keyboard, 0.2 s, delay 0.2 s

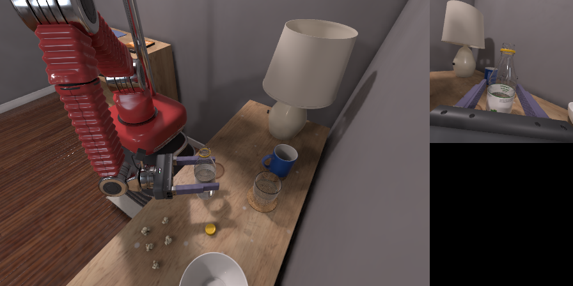R 6 471 341, 99 4 12, 12 0 -99, 85. Camera 577, 2 71 70, 100 -2 0

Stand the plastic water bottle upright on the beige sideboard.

> a16 s2 z19
